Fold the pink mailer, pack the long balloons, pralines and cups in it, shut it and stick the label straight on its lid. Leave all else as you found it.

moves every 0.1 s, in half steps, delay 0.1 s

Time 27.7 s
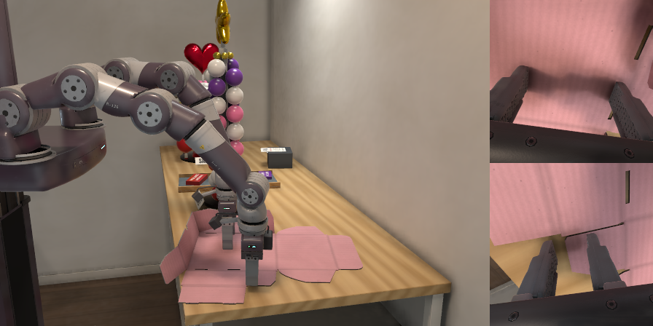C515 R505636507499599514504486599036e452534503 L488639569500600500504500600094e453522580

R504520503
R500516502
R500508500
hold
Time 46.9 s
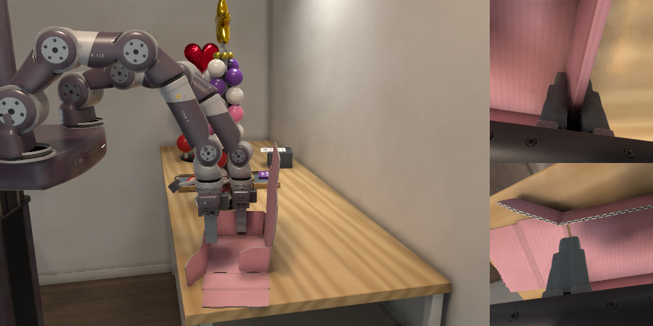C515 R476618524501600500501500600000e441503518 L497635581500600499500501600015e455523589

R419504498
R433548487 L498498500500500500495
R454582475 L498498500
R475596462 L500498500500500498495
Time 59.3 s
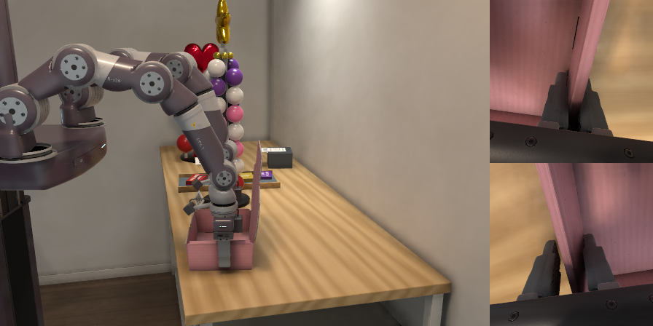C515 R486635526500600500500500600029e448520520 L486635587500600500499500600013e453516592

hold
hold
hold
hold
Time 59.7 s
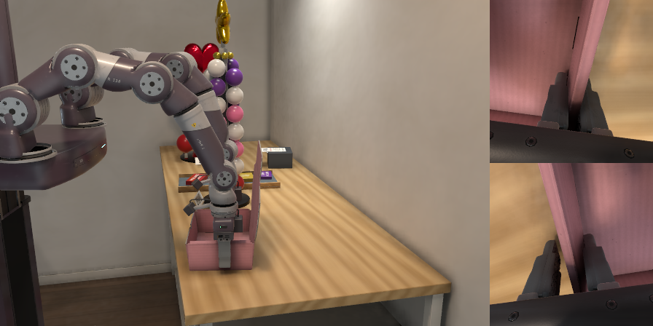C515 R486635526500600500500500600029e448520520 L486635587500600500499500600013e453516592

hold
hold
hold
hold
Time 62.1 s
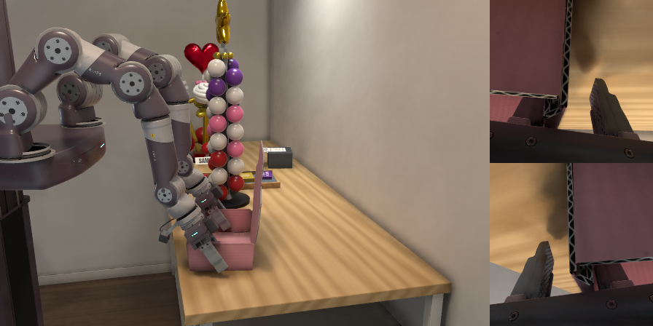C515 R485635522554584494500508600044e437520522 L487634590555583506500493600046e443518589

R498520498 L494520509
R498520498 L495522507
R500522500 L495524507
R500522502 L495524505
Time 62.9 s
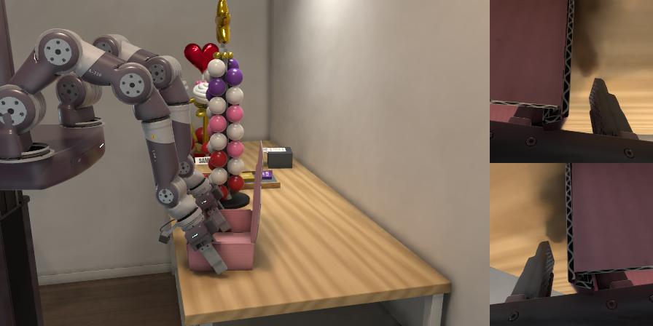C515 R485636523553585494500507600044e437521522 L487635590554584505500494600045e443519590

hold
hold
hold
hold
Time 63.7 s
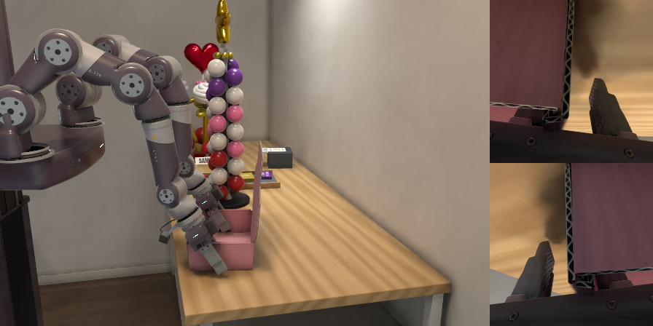C515 R485637523552585495499507600044e437521522 L486636590553585505500494600045e443519590

R513494488
R504500489 L503500507
R500504492 L496504507
R497508493 L495506507
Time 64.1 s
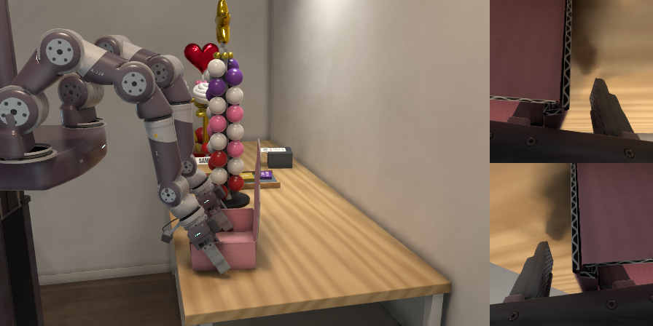C515 R487635522553584493500508600046e437520522 L488635590554584506500492600047e443518589

R497512493 L495510507
R497514493 L495512507
R497516493 L495514507
R497516493 L495516505
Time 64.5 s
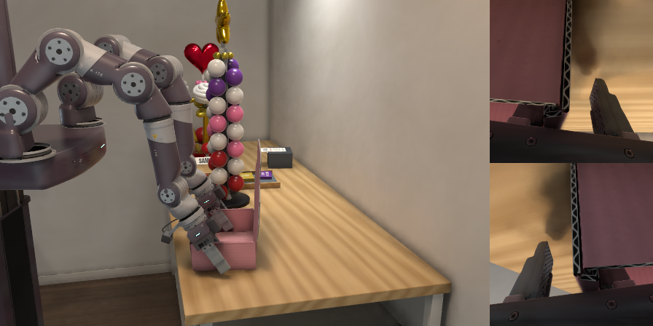C515 R487636522554584494500508600046e437520522 L488635590554584506500493600046e443519589

R495518493 L493516505
R495520495 L493518505
R495520495 L493520503
R495522497 L493522503
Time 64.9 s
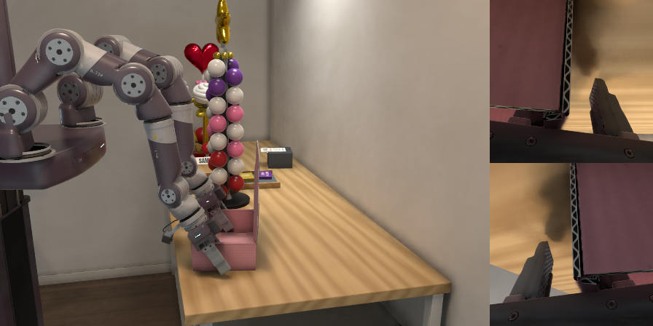C515 R487636522553584494500507600046e438521521 L489635590554584506500493600046e444519590

R495524497 L493524503
R495526497 L493526503
R496528497 L494526501
R496528499 L494528501
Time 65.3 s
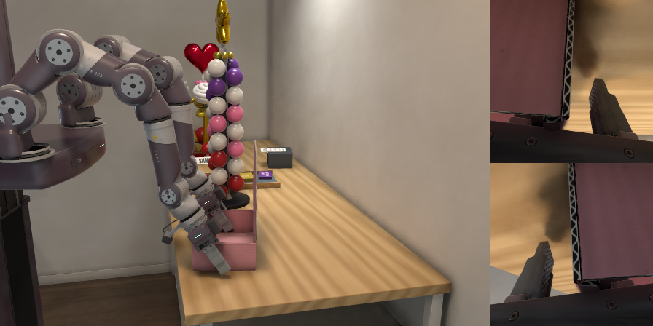C515 R487636522553584494500507600045e438521521 L488636590553584506500493600045e444520590

R496530499 L494528501
L494528501
hold
hold
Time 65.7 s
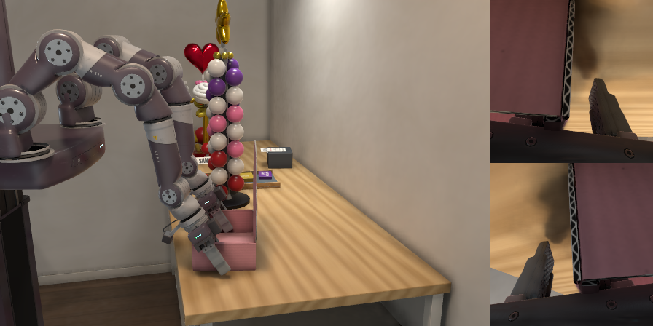C515 R487637522552585495499506600044e438521521 L488636590552585505500494600045e444520590

R505510503 L504510493
R513492509493502493500 L511490486
R515474515 L514474480506500491500
R507464518497502493500 L508466481503500495500
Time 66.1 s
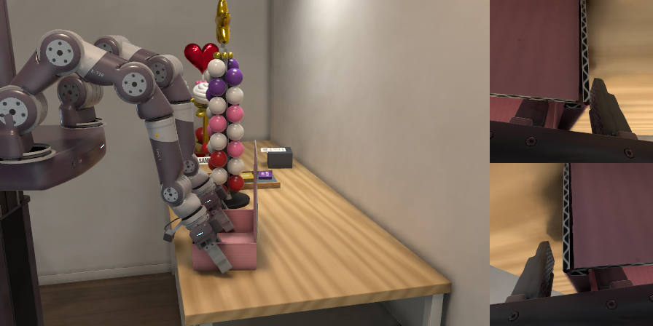C515 R488635523552585494500508600044e438520522 L490634588553585506501493600044e443518589

R500462512504500503500 L498464487498500502500
R495468503508500510500 L495468497492500509500
R498470500510500512500 L498472500491500513500
R502472500509500514500 L500474500491500515500
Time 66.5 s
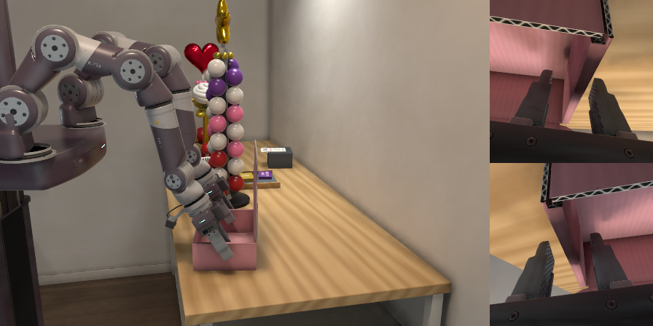C515 R489628525549587497500504600044e437513523 L490627586550587503501496600044e442511588

R502472500509500514500 L502472498489500516500
R500470500511498514500 L500470500489500516500
R496472497511498514500 L502472500489502514500
R489470494507498514500 L491470504491502515500
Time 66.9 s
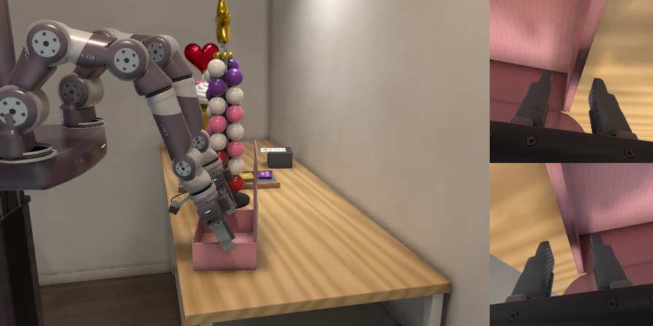C515 R490621526540592504499496600044e435507519 L491621586539592496502504600044e441505592

R458466477502496513500 L459466520497500514500
R425466457493492513500 L433468538501500515536
R417474435489492512500 L427478551505500517500
R420484419489492512506 L429490561507500518500
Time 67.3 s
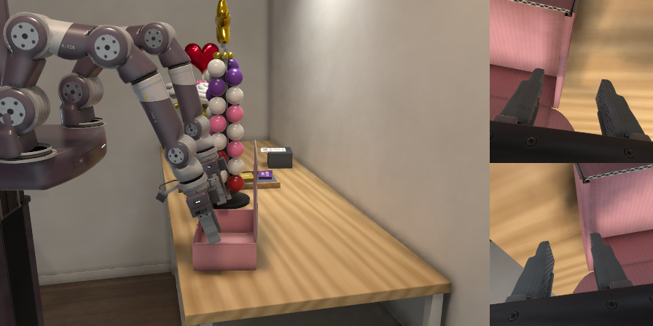C515 R479614519531595505495497600044e427500514 L481614592530595495501505600076e439496596

R419494406489490512500e481470453 L429496572507500516500
R416496400487490512500 L427500579507500516500
R414496397487490514500 L426500583505500517500
R414496397489490514500e476482444 L424500585505502517500
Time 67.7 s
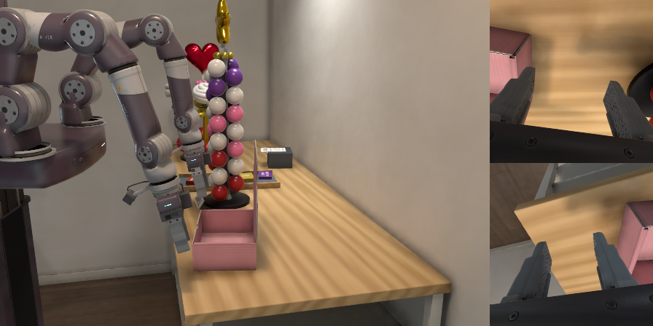C515 R462612499522597499488504599050e421493505 L466613608518598500501500600080e436490605

R415496395491490515500 L426500585503502517500
R409496392493490515500 L426500585503500517500
R411494393495490515500 L426500585501500516500e470498568
R411496395497490516500 L434498577499500516500
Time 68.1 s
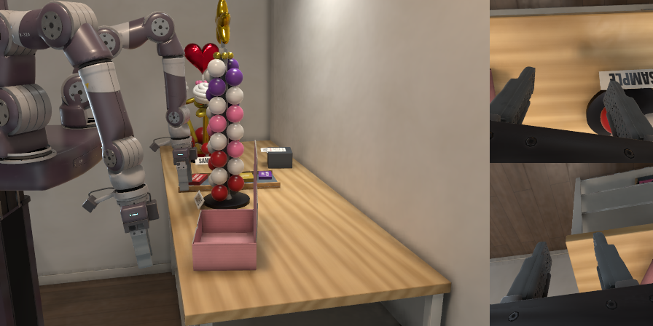C515 R445611477513599496479506598050e414490493 L450614626506600501502499600080e435488620

R413494395499490516500 L460496545
R414494397501490515500 Le473504501
R415494395502490513500 Le472504486
R421496405504490511500 Le474504485
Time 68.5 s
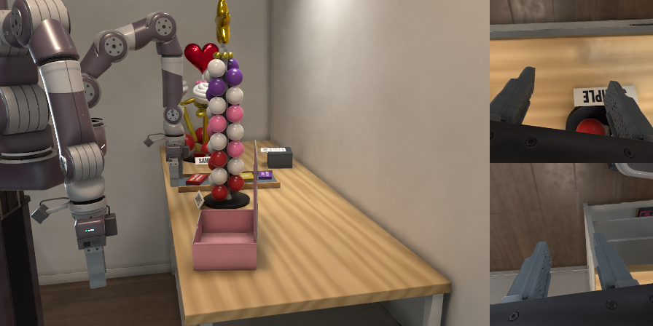C515 R427609455504600499471502596050e406488479 L443613635500600500502500600080e434487631

R452496444 Le474506487
R481498482 Le474506487
Le476506487
Le476506489
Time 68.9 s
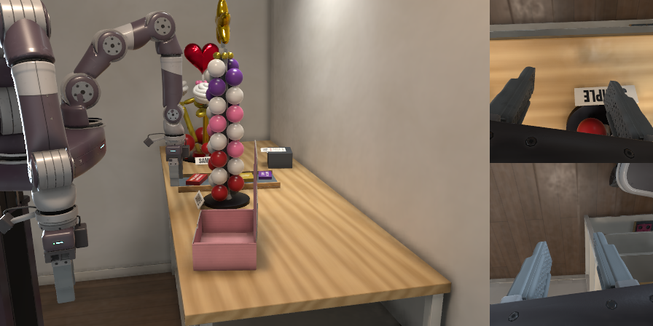C515 R418609445500600501468500595050e400489471 L443613634500600500502500600080e434487630

Le476506489
Le476506489
Le476506489
hold
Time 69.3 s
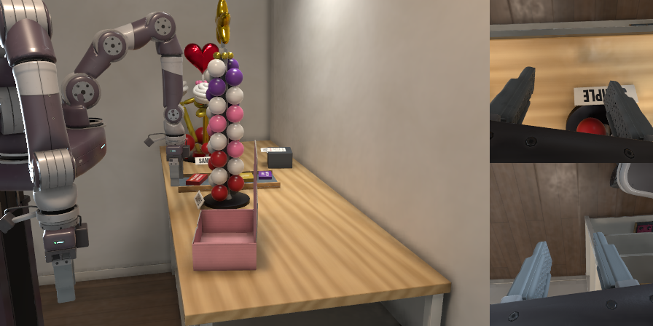C515 R418609445500600500468500595050e401489472 L443613634500600500502500600080e434487630

hold
B500501501
B502508505
B505521512
R501496506 B508534520
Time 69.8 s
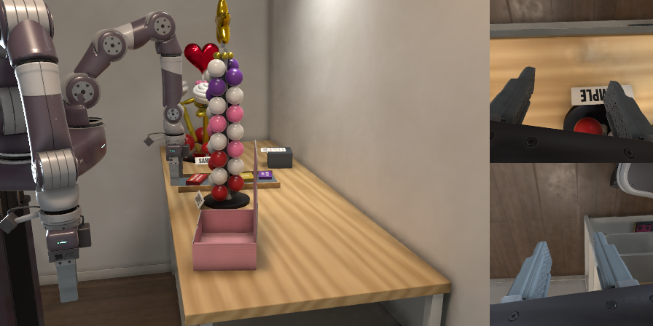C515 R420609447500600501467499594050e402489473 L442613637500600501501499600080e434487632

B510545527
B512553532
B513558535
B513559536
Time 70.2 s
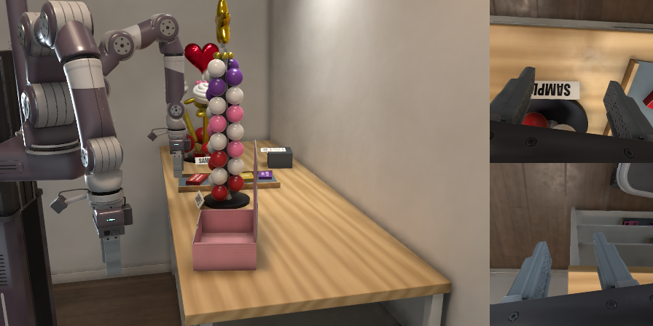C515 R434609474500600500459500591050e412489495 L440613665500600500492500600080e432487656

B512556534
B511551530
B509541525
B507529518
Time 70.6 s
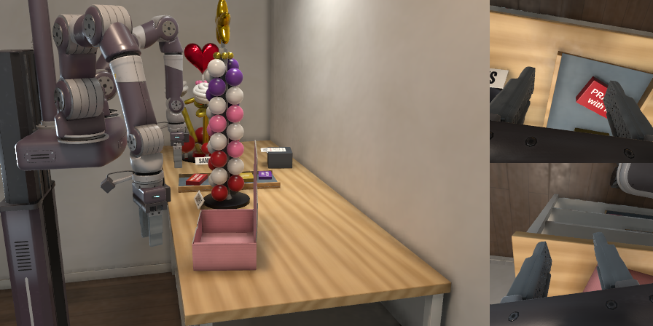C515 R447609505500600500450500587050e424489525 L434614696500600500482500598080e427487687

B504516510
hold
hold
hold
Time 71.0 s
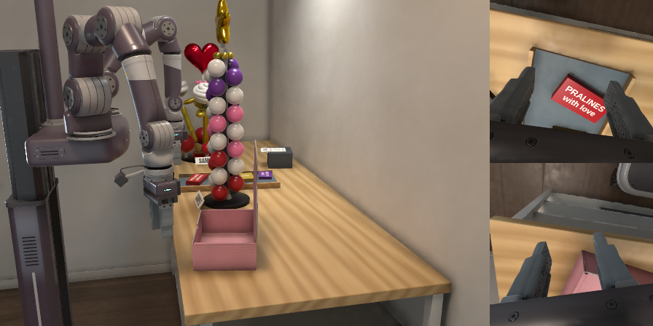C515 R450609513500600500448500585050e427490535 L432613703500600500480500598080e425487697

hold
L499502506
hold
hold
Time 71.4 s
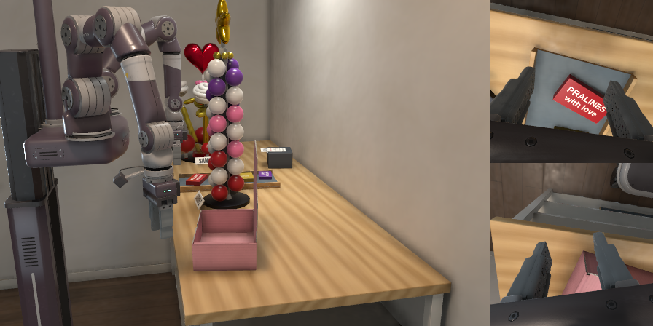C515 R450609513500600500448500585050e427489535 L432613703500600500480500598080e425487697

hold
L509496504500502500500
L519496508
L526498511500502500500
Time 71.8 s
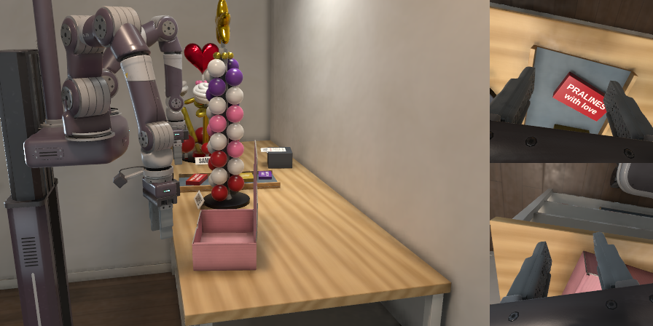C515 R450609513500600500448500585050e427489535 L434613704500600501481499598080e426487697

L528500512
L528500512
L528500512498502500500
L530498512
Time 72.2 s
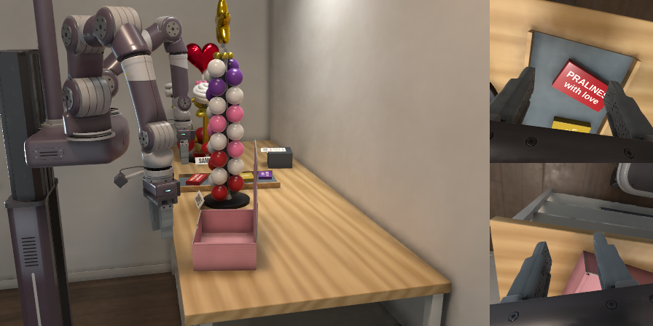C515 R450609513500600500448500585050e427489535 L440613706499600501481499598080e429487698

L530498512500502498500
L532500512500502498514
L559500522500502500500
L593500533500504500500
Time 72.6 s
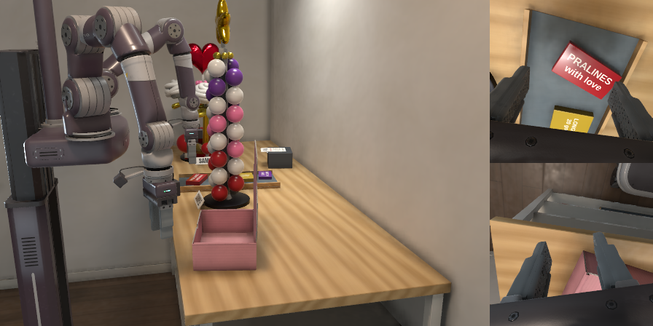C515 R450609513500600500448500585050e427489535 L448613709500600500483500599094e431489697

L603506537
L597514535500504498500
L589532534500504498500
L584548531500504498500
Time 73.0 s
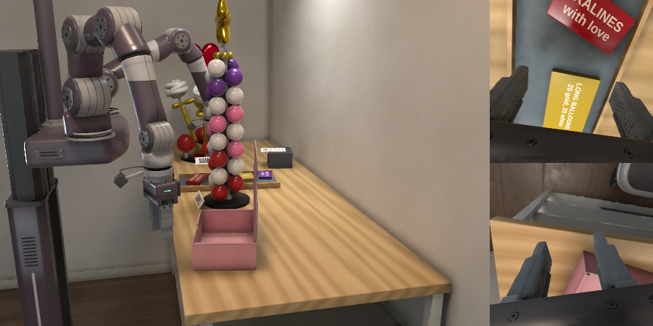C515 R450609513500600500448500585050e427489535 L470616717499600500486500599094e437498697

L555536521
L519514508
L502500502
hold
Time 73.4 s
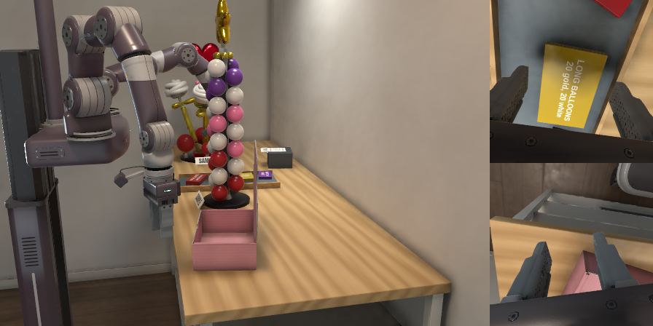C515 R450609513500600500448500585050e427489535 L480622720500600500487500599094e442510698

L500500502
L513524505
L531554508500502500500
L527560507
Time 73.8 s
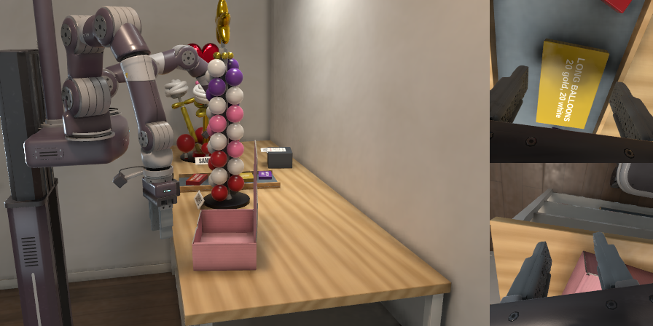C515 R450609513500600500448500585050e427489535 L482625721500600500487500599094e443513698

L512548502
L500534500
L496524499
L496512499
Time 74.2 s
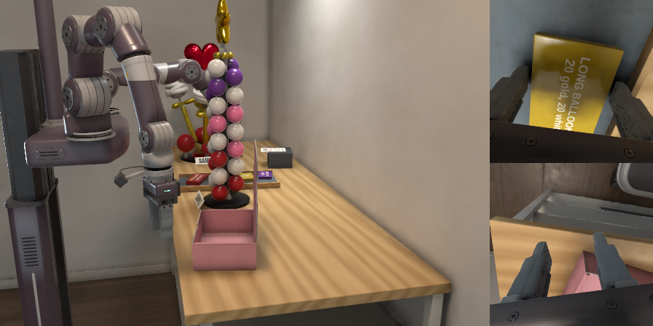C515 R450609513500600500448500585050e427489535 L485635722500600500488500599094e445525699

hold
hold
L500498500500500500496
hold
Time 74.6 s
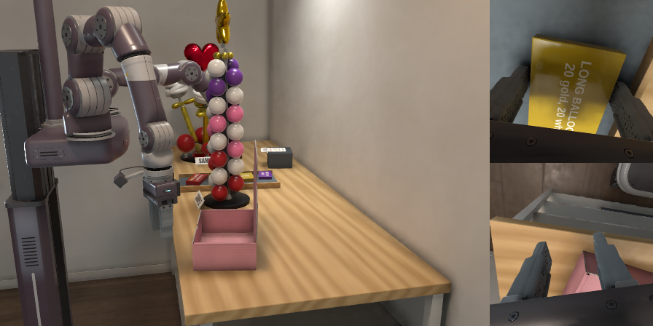C515 R450609513500600500448500585050e427489535 L485637722500600500488500599094e445527699

hold
L498498500500500498496
hold
L498498500500500500496
